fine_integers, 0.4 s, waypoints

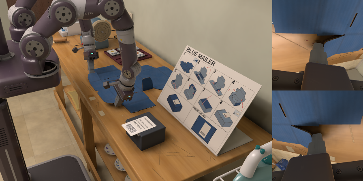R 361 -215 23, -14 37 -92, 1 -93 -38, 0. L 359 142 21, -13 -38 -92, 0 -92 38, 0. Base. Camera -54 -1175 724, 40 76 -52, 88 -47 0
36108,-21468,2321,-27512,-507,1870,0,35949,14154,2148,27464,-284,-1765,0,0,0,0

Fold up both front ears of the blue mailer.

36076,-18152,5408,-27367,-489,1927,34,36005,10796,5248,27300,-313,-1778,34,-8,3,0
